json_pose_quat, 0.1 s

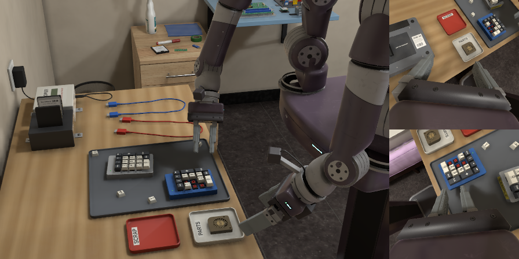R 362 -140 72, 24 56 -79, 93 -37 1, 31. L 366 219 138, 49 -47 -73, -72 -70 -3, 94. Base. Camera 716 924 791, -25 -82 -51, -95 30 0
{"right": {"position": [0.362, -0.140, 0.072], "rotation": [0.177, -0.784, -0.531, -0.270], "gripper": 0.031}, "left": {"position": [0.366, 0.219, 0.138], "rotation": [0.128, 0.855, -0.368, 0.343], "gripper": 0.094}, "base": [0.000, 0.000, 0.000]}

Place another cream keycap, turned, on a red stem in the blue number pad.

{"right": {"position": [0.349, -0.206, 0.063], "rotation": [0.150, -0.828, -0.462, -0.280]}, "left": {"position": [0.367, 0.219, 0.138]}}
